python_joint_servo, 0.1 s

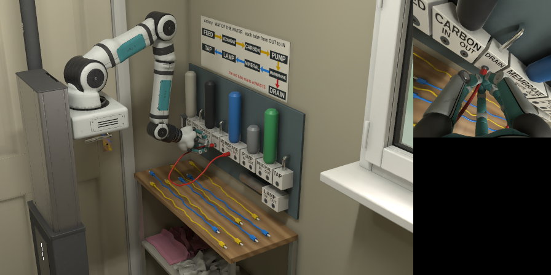R joints -12 64 126 10 -73 110, 579 67 1013, 89 1 -45, -12 -95 -27, 3, tips 0 -6 144, 5 1 142, 1 9 144, -9 9 147, -9 -8 146. Torso joints 945. Base. Camera -578 -1834 1956, 48 79 -38, 85 -52 -1
arm.servo_j([-0.208, 1.116, 2.202, 0.180, -1.275, 1.917])
arm.gripper.move(0.003)
arm.move_thumb(0.000, -0.006, 0.144)
arm.move_index(0.005, 0.001, 0.142)
arm.move_middle(0.001, 0.009, 0.144)
arm.move_ring(-0.009, 0.009, 0.147)
arm.move_little(-0.009, -0.008, 0.146)
torso.move(0.945)
base.move(0.000, 0.000, 0.000)

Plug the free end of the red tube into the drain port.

arm.servo_j([-0.212, 1.112, 2.198, 0.182, -1.268, 1.917])
arm.gripper.move(0.036)
arm.move_thumb(0.000, 0.018, 0.123)
arm.move_index(-0.026, 0.008, 0.111)
arm.move_middle(-0.018, -0.024, 0.108)
arm.move_ring(0.018, -0.024, 0.107)
arm.move_little(0.028, 0.011, 0.107)
